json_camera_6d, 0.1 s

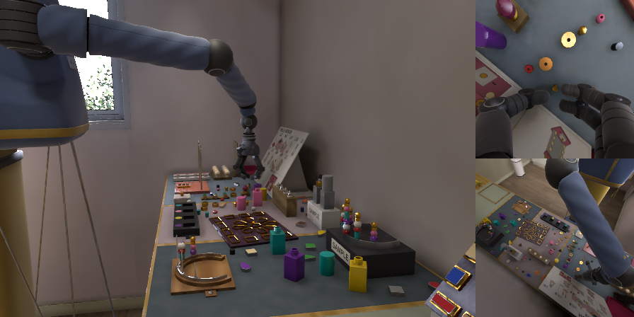R 53 93 1696, 1 99 14, -77 -9 64, 16, tips 0 -20 159, 15 18 160, -15 18 160. Camera 393, -1 -99 -15
{"arm": {"position": [0.053, 0.093, 1.696], "rotation": [-0.643, 0.116, -0.757, -0.766, -0.085, 0.638], "gripper": 0.016, "thumb": [0.000, -0.020, 0.159], "index": [0.015, 0.018, 0.160], "middle": [-0.015, 0.018, 0.160]}}

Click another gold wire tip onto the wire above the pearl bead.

{"arm": {"position": [0.056, 0.104, 1.704], "rotation": [-0.643, 0.125, -0.756, -0.766, -0.081, 0.638], "gripper": 0.016, "thumb": [0.000, -0.020, 0.159], "index": [0.015, 0.018, 0.160], "middle": [-0.015, 0.019, 0.160]}}
